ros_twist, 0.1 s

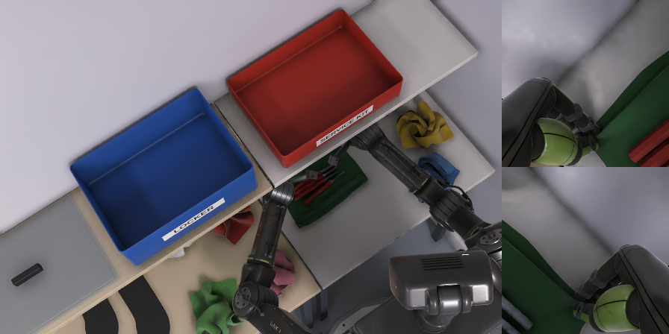R 604 -180 21, 0 0 -100, 98 18 0, 0, tips 14 40 125, 20 53 126, 4 52 126, -13 47 122, -28 49 109. L 602 26 19, -2 0 -100, -98 19 2, 0, tips 15 -39 125, 23 -51 126, 3 -47 125, -12 -47 122, -28 -49 109. Base. Camera -57 321 1932, 36 -13 -92, -55 -83 -10

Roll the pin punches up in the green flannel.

right_twist: {linear: {x: 0.000, y: 0.000, z: 0.000}, angular: {x: 0.00, y: 0.00, z: 0.00}}
right_gripper: {position: 0.000}
right_thumb: {thumb_x: 0.000, thumb_y: 0.000, thumb_z: 0.000}
right_index: {index_x: 0.000, index_y: 0.000, index_z: 0.000}
right_middle: {middle_x: 0.000, middle_y: 0.000, middle_z: 0.000}
right_ring: {ring_x: 0.000, ring_y: 0.000, ring_z: 0.000}
right_little: {little_x: 0.000, little_y: 0.000, little_z: 0.000}
left_twist: {linear: {x: 0.000, y: 0.000, z: 0.000}, angular: {x: 0.00, y: 0.00, z: 0.00}}
left_gripper: {position: 0.000}
left_thumb: {thumb_x: 0.000, thumb_y: 0.000, thumb_z: 0.000}
left_index: {index_x: 0.000, index_y: 0.000, index_z: 0.000}
left_middle: {middle_x: 0.000, middle_y: 0.000, middle_z: 0.000}
left_ring: {ring_x: 0.000, ring_y: 0.000, ring_z: 0.000}
left_little: {little_x: 0.000, little_y: 0.000, little_z: 0.000}
cmd_vel: {linear: {x: 0.000, y: 0.000}, angular: {z: 0.00}}
